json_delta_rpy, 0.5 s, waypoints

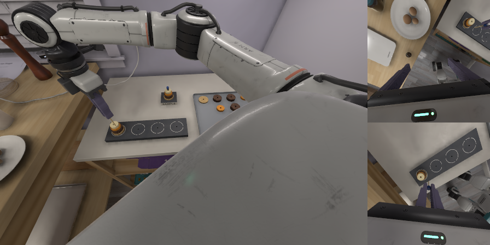R 531 -47 173, 0 0 -100, -98 -22 0, 12. L 428 241 317, 0 0 -100, 0 -100 0, 128. Base. Head -42 53. Camera 125 -50 517, 45 -40 -80, -67 -74 0

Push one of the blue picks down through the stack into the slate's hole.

{"right": {"position": {"x": 37.3, "y": 1.0, "z": -7.2}, "rotation": {"roll": 0.3, "pitch": 0.4, "yaw": 0.0}, "grip": 0.06}, "left": {"position": {"x": 0.0, "y": 0.1, "z": 0.0}}, "base": {"forward": -0.1, "left": 0.0, "turn_left": 0.0}, "head": {"pan": 0.1, "tilt": 0.0}}
